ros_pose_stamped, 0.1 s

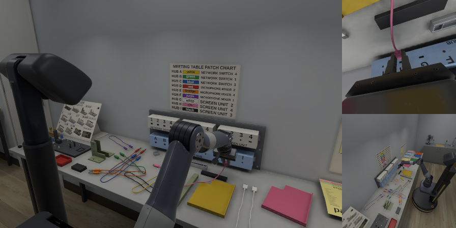R 719 -87 70, 54 -1 -84, 1 100 0, 16. Base. Camera -268 -271 640, 85 45 -29, 46 -89 -1
pose: {position: {x: 0.7189, y: -0.0869, z: 0.0704}, orientation: {x: 0.006, y: 0.960, z: -0.003, w: 0.281}}
gripper: {position: 0.0156}
base: {forward: 0.0000, left: 0.0000, turn_left: 0.000}

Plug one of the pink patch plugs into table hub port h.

pose: {position: {x: 0.7290, y: -0.0890, z: 0.0727}, orientation: {x: 0.002, y: 0.959, z: 0.000, w: 0.285}}
gripper: {position: 0.0000}
